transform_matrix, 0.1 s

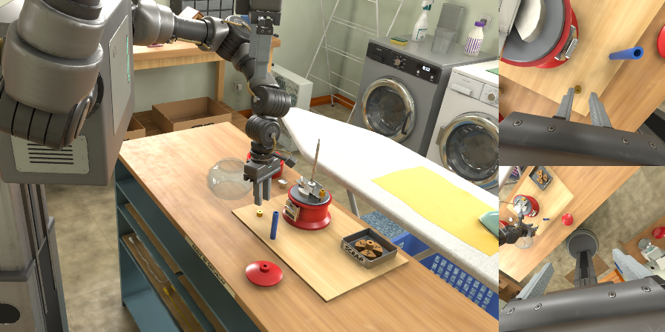R 379 -77 579, 0 0 -100, 0 -100 0, 110. L 469 260 75, 8 -8 -99, -68 -73 0, 28. Base. Camera 283 -896 828, 11 87 -49, 99 -7 8
right matrix: 1.000 -0.001 0.000 0.379 -0.001 -1.000 0.000 -0.077 0.000 0.000 -1.000 0.579; gripper: 0.110
left matrix: 0.730 -0.679 0.080 0.469 -0.674 -0.734 -0.076 0.260 0.110 0.001 -0.994 0.075; gripper: 0.028
base: 0.000 0.000 0.000

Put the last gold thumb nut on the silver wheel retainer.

left matrix: 0.757 -0.647 0.092 0.467 -0.642 -0.763 -0.081 0.269 0.122 0.002 -0.992 0.063
